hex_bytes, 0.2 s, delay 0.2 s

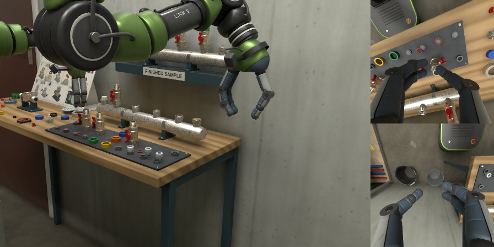R 135 180 751, -1 100 0, -84 0 54, 37, tips 0 -28 146, 12 27 147, -12 27 147. L -355 267 1162, 1 100 0, -46 0 89, 15, tips 0 15 143, 12 -17 145, -12 -17 145. Base. Camera 375, 1 28 96, 100 -3 0

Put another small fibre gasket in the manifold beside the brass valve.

800800800800800800B4A80080080080080080080080080085082A8CC8177FD7A7D6D8008D186480076783C80077483C800800800
